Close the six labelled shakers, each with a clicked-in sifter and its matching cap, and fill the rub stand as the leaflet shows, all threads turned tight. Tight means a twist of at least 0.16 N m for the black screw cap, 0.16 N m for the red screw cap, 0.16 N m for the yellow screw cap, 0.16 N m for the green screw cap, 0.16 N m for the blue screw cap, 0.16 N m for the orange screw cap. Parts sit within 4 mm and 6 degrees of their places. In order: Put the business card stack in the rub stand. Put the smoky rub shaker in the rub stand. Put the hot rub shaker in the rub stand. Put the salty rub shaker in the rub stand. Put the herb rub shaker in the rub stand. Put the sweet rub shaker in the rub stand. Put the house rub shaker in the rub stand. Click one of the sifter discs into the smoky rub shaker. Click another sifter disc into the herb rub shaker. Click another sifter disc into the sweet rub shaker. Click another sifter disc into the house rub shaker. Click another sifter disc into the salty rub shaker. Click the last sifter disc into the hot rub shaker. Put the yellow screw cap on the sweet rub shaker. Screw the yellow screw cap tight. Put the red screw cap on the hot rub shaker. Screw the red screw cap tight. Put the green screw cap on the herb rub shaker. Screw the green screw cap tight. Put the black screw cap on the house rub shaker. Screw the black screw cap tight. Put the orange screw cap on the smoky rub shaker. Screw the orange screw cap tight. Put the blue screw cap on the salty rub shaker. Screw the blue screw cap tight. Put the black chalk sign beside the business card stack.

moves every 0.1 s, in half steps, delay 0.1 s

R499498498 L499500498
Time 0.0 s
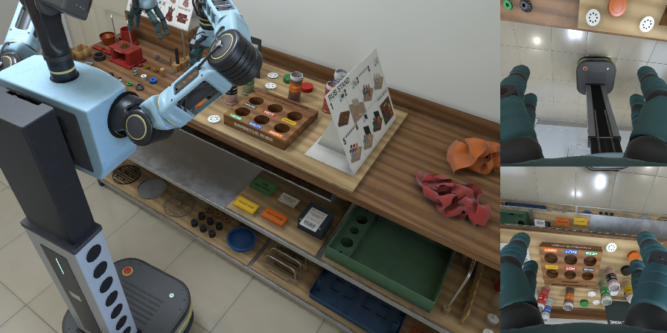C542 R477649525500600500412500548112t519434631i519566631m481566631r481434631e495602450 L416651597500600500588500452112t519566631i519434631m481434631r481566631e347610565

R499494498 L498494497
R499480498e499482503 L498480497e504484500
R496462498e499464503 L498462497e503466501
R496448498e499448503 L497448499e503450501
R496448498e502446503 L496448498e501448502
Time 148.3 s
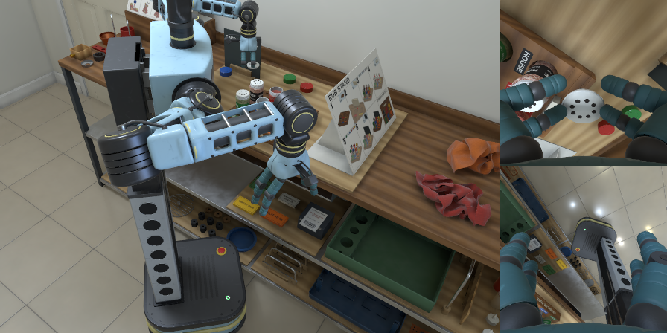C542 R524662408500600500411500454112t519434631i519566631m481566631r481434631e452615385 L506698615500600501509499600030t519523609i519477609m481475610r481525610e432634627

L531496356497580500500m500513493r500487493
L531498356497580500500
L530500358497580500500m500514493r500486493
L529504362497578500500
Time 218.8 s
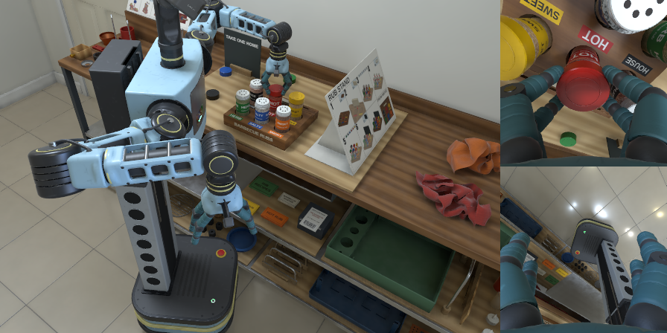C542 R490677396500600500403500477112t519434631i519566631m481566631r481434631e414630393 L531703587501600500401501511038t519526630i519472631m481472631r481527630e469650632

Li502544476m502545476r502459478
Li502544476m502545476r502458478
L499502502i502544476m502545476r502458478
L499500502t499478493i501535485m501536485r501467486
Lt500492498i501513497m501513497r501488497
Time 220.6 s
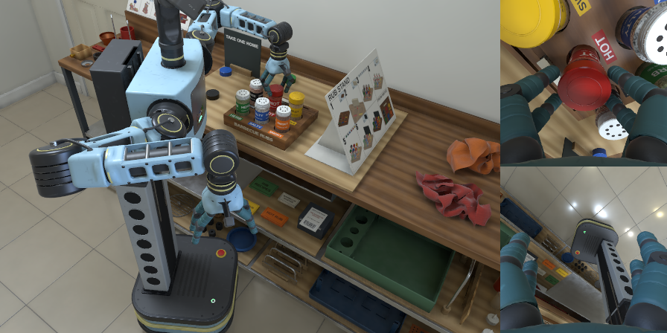C542 R490677396500600500403500477112t519434631i519566631m481566631r481434631e414630393 L531703587500600501420501440051t519533630i519466631m481466631r481534630e470650632

L500500500500368500500
L500500500501368498500
L500500500501368498500
L498500499501374498500t500496500i500506500m500505500r500495500
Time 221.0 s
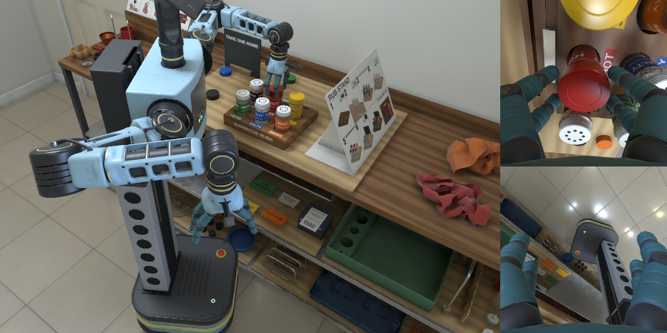C542 R490677396500600500403500477112t519434631i519566631m481566631r481434631e414630393 L531703587500600501471501404051t519533630i519466631m481466631r481534630e470650632

L498498499498408499500i500510500r500490500
L498498499498446499500t500496500i500505500m500505500r500496500
Lt500496500i500499500m500500501r500501500
Lt500495499i500509498m500510498r500491498
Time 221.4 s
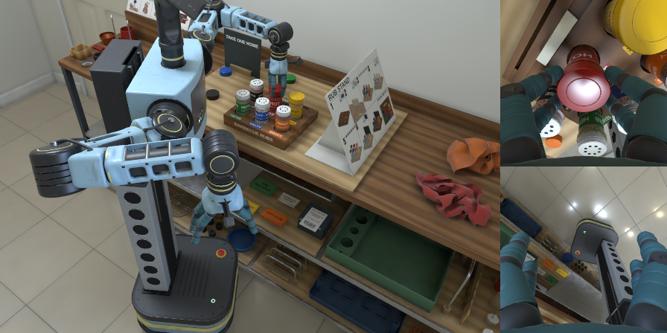C542 R490677396500600500403500477112t519434631i519566631m481566631r481434631e414630393 L531703587500600501510501401044t519530631i519470631m481469631r481531631e470650632

Lt500483496i500528491m500528491r500472491
Lt500473490i500543480m500543480r500457481
Lt500471488i500544477m500544477r500455477
L497500501500506500500t499472489
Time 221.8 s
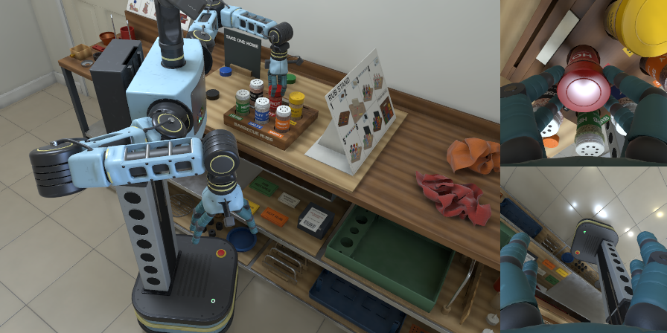C542 R490677396500600500403500477112t519434631i519566631m481566631r481434631e414630393 L531703587500600501511501401038t520527630i519473631m481472631r481529630e470650632

L497502501500540500500
L497506501500578500500
L497510501500610500500
L497512501500626500500
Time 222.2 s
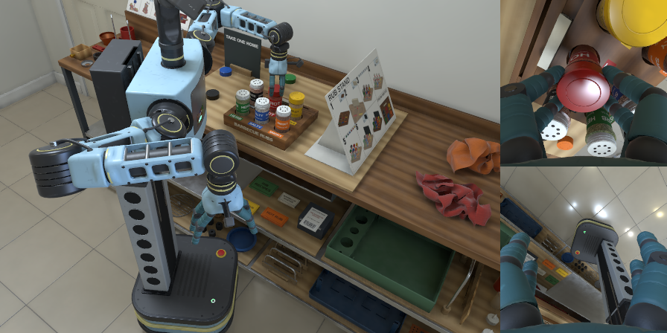C542 R490677396500600500403500477112t519434631i519566631m481566631r481434631e414630393 L531703587500600501480501402038t519526630i519473631m481472631r481528630e470650632

L497514501500632500500
L498516504500634500500
L498518504500634500500
L498516504501632503500e499506502
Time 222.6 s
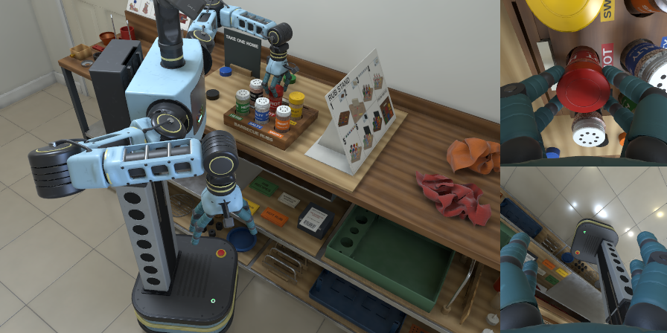C542 R490677396500600500403500477112t519434631i519566631m481566631r481434631e414630393 L531704586501600501416502446038t519526630i519473631m481472631r481528630e470649632

Re499496502 L498516504501632503500e500508500
L498516504501626503500m500543478r500457478e500508500
L500516504499594502500
L498516504499556502500
